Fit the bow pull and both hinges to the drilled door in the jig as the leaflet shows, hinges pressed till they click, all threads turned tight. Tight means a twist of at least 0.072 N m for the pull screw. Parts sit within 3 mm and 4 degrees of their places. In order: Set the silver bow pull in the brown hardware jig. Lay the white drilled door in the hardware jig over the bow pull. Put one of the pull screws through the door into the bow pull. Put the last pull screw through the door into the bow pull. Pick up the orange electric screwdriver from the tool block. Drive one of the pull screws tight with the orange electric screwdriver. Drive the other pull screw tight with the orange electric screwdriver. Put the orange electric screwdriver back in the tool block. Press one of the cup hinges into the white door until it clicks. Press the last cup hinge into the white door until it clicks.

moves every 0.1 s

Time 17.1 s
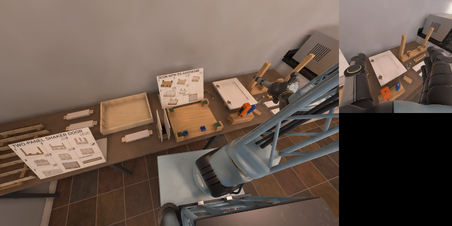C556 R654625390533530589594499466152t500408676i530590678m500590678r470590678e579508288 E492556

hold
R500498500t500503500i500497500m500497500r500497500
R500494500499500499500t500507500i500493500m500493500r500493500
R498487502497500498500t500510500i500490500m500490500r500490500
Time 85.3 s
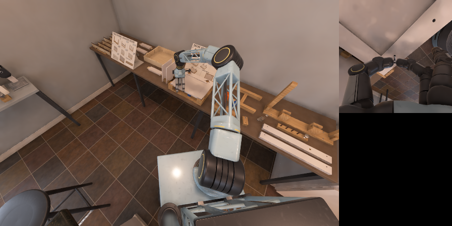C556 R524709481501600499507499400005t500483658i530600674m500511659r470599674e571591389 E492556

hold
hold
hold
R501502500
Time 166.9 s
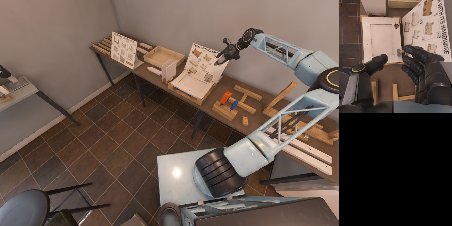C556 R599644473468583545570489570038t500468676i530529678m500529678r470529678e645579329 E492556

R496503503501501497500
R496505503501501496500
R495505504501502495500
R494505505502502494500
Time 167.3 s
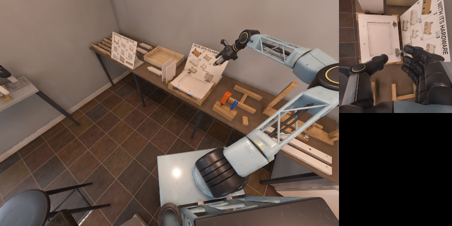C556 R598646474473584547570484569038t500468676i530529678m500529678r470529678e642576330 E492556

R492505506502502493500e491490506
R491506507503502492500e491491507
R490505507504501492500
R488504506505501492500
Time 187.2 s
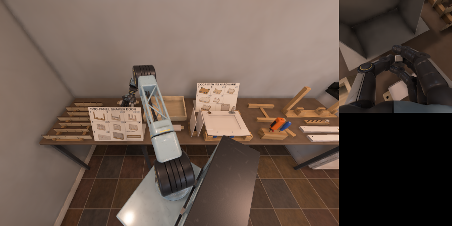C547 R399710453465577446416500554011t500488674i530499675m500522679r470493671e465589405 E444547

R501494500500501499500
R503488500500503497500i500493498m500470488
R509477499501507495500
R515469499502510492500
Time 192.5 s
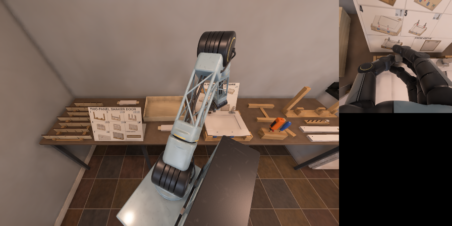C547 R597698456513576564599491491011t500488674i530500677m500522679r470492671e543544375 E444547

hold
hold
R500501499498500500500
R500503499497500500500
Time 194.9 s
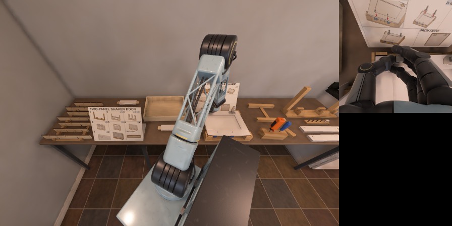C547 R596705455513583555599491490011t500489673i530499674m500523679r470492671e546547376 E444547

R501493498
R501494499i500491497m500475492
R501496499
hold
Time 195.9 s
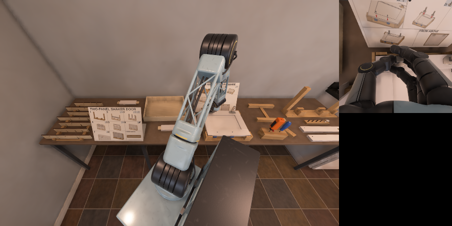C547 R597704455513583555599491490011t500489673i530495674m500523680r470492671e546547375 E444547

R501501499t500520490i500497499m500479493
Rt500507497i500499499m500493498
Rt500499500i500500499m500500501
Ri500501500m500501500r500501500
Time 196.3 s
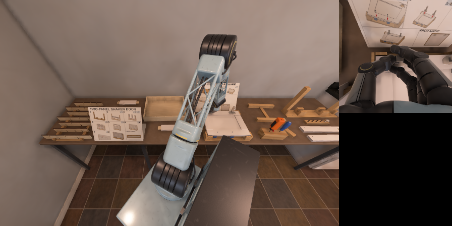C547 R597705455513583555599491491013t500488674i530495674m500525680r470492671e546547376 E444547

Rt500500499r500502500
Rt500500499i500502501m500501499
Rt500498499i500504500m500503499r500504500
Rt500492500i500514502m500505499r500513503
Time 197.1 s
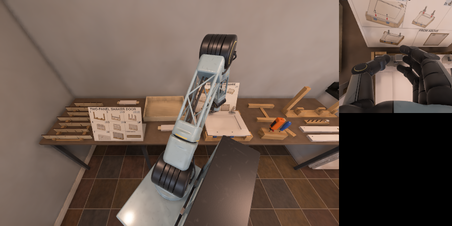C547 R597704455513583555599491490032t500474675i530523677m500529678r470517677e546547376 E444547

Rt500502501i500501502m500497500
Ri500494501m500497500r500503501
Rt500501500m500497500
Rm500497500
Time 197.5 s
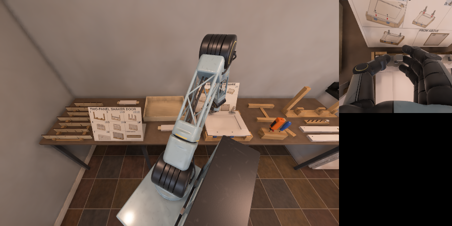C547 R597704455513583555599491490027t500475676i530524678m500526678r470522678e546547376 E444547

Rt500497500i500501500m500499500r500503500
R500498499t500494500i500506500m500504500r500507500
R499495497t500493500m500506500r500507500
R499489495t500495500i500505500m500505500
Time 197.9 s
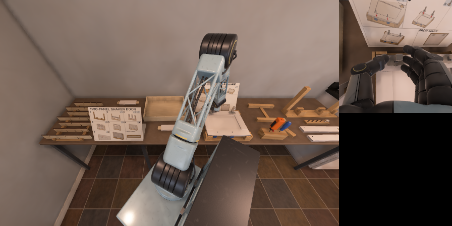C547 R596703454513583555599491490036t500470676i530528678m500529678r470528678e546546375 E444547

R498483492m500501500e502486485
R498475488
R497469484t500498500i500502500m500501500r500502500
R494461483t500495500i500505500m500504500r500505500
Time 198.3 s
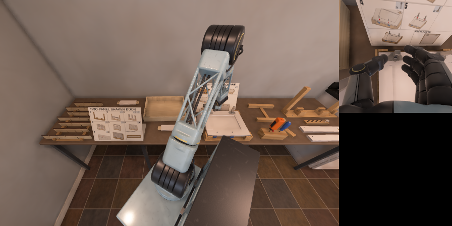C547 R595692449513582555599490490039t500468676i530530678m500530678r470530678e545539367 E444547

R493456481t500492500i500508500m500508500r500508500
R493452480t500489500i500510500m500510500r500510500e495467452
R491451479t500488500i500511500m500511500r500511500
R488452477499500501500t500488500i500512500m500512500r500512500
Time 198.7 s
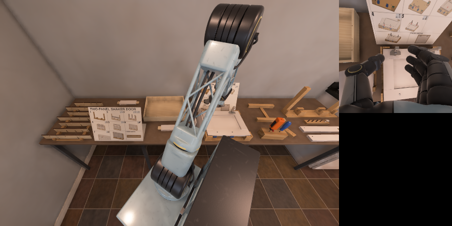C547 R592672441514582555599490490062t500456676i530542678m500542678r470542678e541525349 E444547

R486453476t500489500i500511500m500511500r500511500
R483456475i500507500m500507500r500507500
R483458473
R482464473
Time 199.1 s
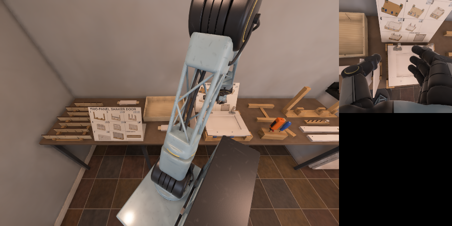C547 R586656432513582555599491490078t500448676i530550678m500550678r470550678e527514333 E444547

R484472474
R487483481500500500500
R492491488
R496497494
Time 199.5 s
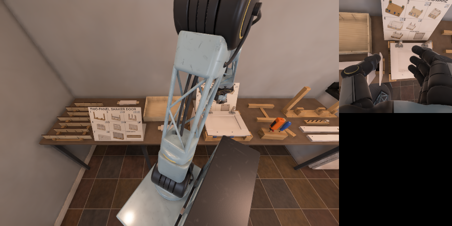C547 R580647423514582555599490490079t500448676i530550678m500550678r470550678e519509321 E444547

hold
hold
hold
hold
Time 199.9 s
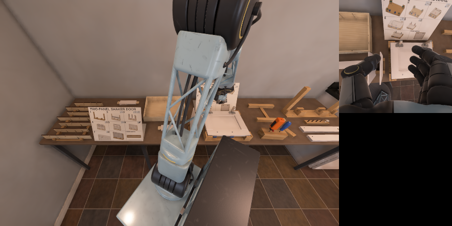C547 R580647423513582555599490490079t500448676i530550678m500550678r470550678e519509321 E444547

hold
hold
hold
hold
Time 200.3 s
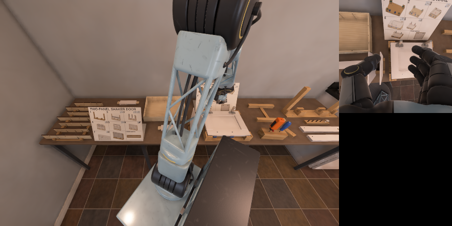C547 R580647423513582555599491490079t500448676i530550678m500550678r470550678e519509321 E444547

hold
hold
hold
hold
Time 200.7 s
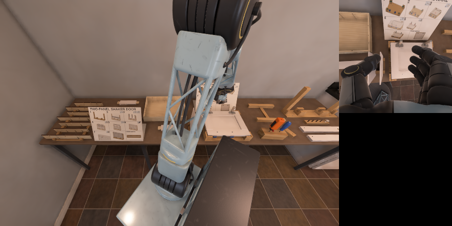C547 R580647423513582555599491490079t500448676i530550678m500550678r470550678e519509321 E444547

done
